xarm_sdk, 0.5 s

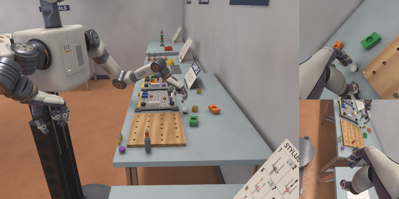R 295 -381 255, 0 0 -100, 26 97 0, 39, tips 15 20 124, 24 74 126, 6 74 125, -10 40 66, -22 39 59. L 539 305 76, 0 0 -100, -100 -4 1, 54, tips 15 -12 124, 24 -81 125, 6 -82 125, -10 -40 66, -21 -39 59. Base. Camera 792 -872 589, -31 87 -39, 95 31 -5
right.set_servo_cartesian([294.9, -381.2, 254.6, 179.8, -0.2, 165.2])
right.set_gripper_position(349)
right.move_thumb(15.2, 19.6, 124.2)
right.move_index(24.0, 74.1, 125.6)
right.move_middle(6.5, 73.9, 125.0)
right.move_ring(-10.0, 40.2, 66.1)
right.move_little(-21.6, 39.5, 59.4)
left.set_servo_cartesian([539.0, 304.6, 75.7, 179.7, -0.2, -87.5])
left.set_gripper_position(474)
left.move_thumb(14.5, -12.5, 124.1)
left.move_index(23.9, -80.6, 124.9)
left.move_middle(6.3, -81.5, 124.8)
left.move_ring(-9.9, -40.3, 65.9)
left.move_little(-21.3, -38.6, 59.2)
base.move(0.0, 0.0, 0.0)

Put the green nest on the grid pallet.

right.set_servo_cartesian([294.8, -381.3, 254.5, 179.7, -0.2, 165.2])
right.move_thumb(15.3, 19.5, 124.2)
right.move_index(23.3, 74.1, 125.7)
right.move_middle(6.6, 74.5, 124.9)
right.move_ring(-10.1, 40.2, 66.2)
right.move_little(-21.4, 39.7, 59.1)
left.set_servo_cartesian([633.3, 224.5, 66.9, 179.8, -0.3, -87.0])
left.set_gripper_position(475)
left.move_thumb(14.6, -12.3, 124.0)
left.move_index(23.9, -80.8, 124.9)
left.move_middle(6.3, -81.6, 124.8)
left.move_ring(-9.9, -40.4, 66.0)
left.move_little(-21.1, -38.5, 59.3)
